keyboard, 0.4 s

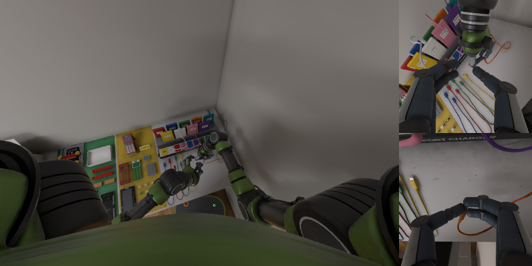R 30 907 300, -2 100 -4, 93 3 36, 0, tips 0 -8 129, 12 5 129, -12 8 131. L -27 751 228, 11 66 75, 74 45 -50, 25, tips 0 22 145, 12 -21 147, -12 -20 146. Base. Head 3 62. Camera 953, 0 88 47, 100 0 0

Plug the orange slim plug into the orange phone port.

R> a12 r32 s6 k13 e4 j6 L> d10 r1 w9 k8 q15 l11
